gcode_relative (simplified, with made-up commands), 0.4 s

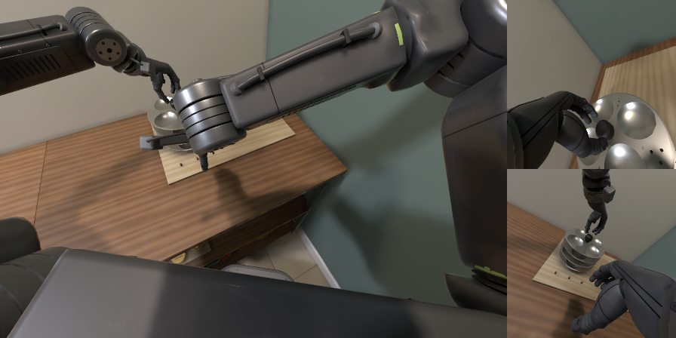R 360 154 184, -6 17 -98, 95 32 0, 64, tips 12 1 105, 18 77 105, 3 77 105, -11 78 102, -23 77 91. L 557 311 181, 0 0 -100, -98 19 0, 33, tips 15 -16 104, 21 -62 105, 5 -61 105, -9 -36 48, -18 -35 43. Base. Camera 124 12 502, 55 7 -83, 13 -99 0

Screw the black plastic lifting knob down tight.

T1 G91 G1 X0.0 Y0.0 Z0.0 A0.0 B0.0 C0.0 S64.6
T2 G91 G1 X-36.4 Y-1.1 Z45.2 A0.0 B0.0 C0.0 S55.3
T2 M100 (thumb) -1.4 4.2 0.3
T2 M100 (index) -0.9 -5.6 0.0
T2 M100 (middle) 1.0 -7.2 -0.1
T2 M100 (ring) 0.0 0.4 4.4
T2 M100 (little) -0.1 -0.2 2.4
